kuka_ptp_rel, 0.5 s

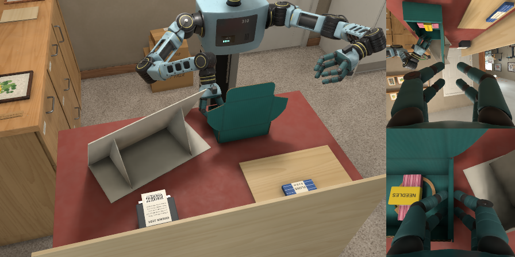R joints 53 50 -39 118 -130 95 -45, 544 -230 59, 58 1 -82, 1 -100 0, 8, tips 19 -12 131, 19 13 131, -19 13 131, -19 -12 131. L joints 97 35 -69 50 -42 77 27, 631 131 264, 18 -91 -37, 98 17 7, 21, tips 19 19 131, 19 -19 131, -19 -19 131, -19 19 131. Torso joints 559. Base. Camera 1436 -525 975, -67 16 -72, 24 97 0

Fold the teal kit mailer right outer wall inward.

R: PTP_REL {A1 0.20, A2 -0.30, A3 -0.16, A4 -0.10, A5 -0.14, A6 0.16, A7 0.10}
R: GRIP(0.0)
R: SET_thumb({thumb_x 0.0, thumb_y 27.5, thumb_z -19.4})
R: SET_index({index_x 0.0, index_y -39.4, index_z -32.4})
R: SET_middle({middle_x 0.0, middle_y -39.9, middle_z -33.0})
R: SET_ring({ring_x 0.0, ring_y 39.6, ring_z -32.4})
L: PTP_REL {A1 0.00, A2 0.04, A3 0.01, A4 0.06, A5 0.01, A6 -0.02, A7 0.02}
L: GRIP(22.0)
